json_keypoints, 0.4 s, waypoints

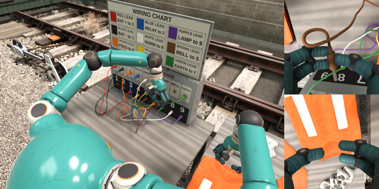R 394 -449 1034, -1 0 -100, 18 98 0, 21, tips 0 -20 129, 12 18 131, -12 19 130. L 503 -59 1055, -5 -23 -97, 16 96 -23, 6, tips 0 12 128, 12 -12 130, -12 -10 130. Base. Camera -148 -446 1705, 63 48 -62, 61 -79 1
{"right": {"points": [395.0, -448.3, 1154.1, 390.6, -469.0, 1034.2, 398.1, -428.3, 1034.0], "thumb": [0.0, -19.8, 129.5], "index": [11.5, 18.3, 130.5], "middle": [-11.5, 18.9, 130.4]}, "left": {"points": [509.4, -31.8, 1171.3, 504.9, -46.7, 1051.6, 500.8, -71.2, 1057.5], "thumb": [0.0, 12.1, 128.2], "index": [11.5, -11.5, 130.3], "middle": [-11.5, -9.6, 130.3]}, "base": [0.0, 0.0, 0.000]}

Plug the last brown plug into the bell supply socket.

{"right": {"points": [395.3, -448.4, 1154.3, 390.9, -468.9, 1034.4, 398.4, -428.5, 1034.2], "thumb": [0.0, -20.2, 130.1], "index": [11.5, 19.0, 130.6], "middle": [-11.5, 19.4, 130.6]}, "left": {"points": [575.4, -32.0, 1163.3, 574.8, -53.5, 1044.8, 574.8, -72.8, 1050.0], "thumb": [0.0, -10.8, 110.3], "index": [11.5, 9.4, 116.3], "middle": [-11.5, 11.4, 116.4]}, "base": [0.1, 0.0, 0.000]}
